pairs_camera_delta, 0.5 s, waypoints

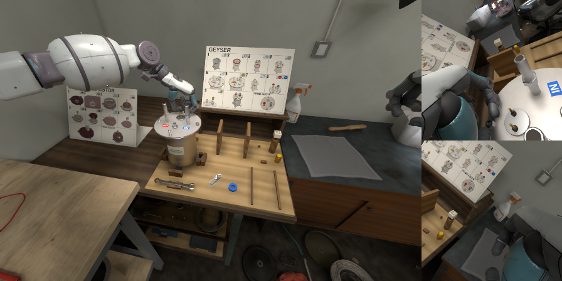R 472 -48 387, -1 77 64, -1 -64 77, 11, tips 24 36 133, 26 80 136, 9 54 93. L -115 -127 708, -1 77 64, -98 11 -14, 0, tips 12 -42 134, 38 -69 136, 9 -55 87. Base. Head 11 40. Camera 581, 0 -77 -64

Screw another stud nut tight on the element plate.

R: position x=+0 y=+0 z=+0 grip=+1 thumb thumb_x=+0 thumb_y=+0 thumb_z=+0 middle middle_x=+0 middle_y=+0 middle_z=-1 | L: position x=+0 y=+0 z=-1 grip=+1 thumb thumb_x=+13 thumb_y=-1 thumb_z=-1 index index_x=-10 index_y=+2 index_z=-1 middle middle_x=+0 middle_y=+0 middle_z=+0 | base forward=+0 left=+0 turn_left=+0.0
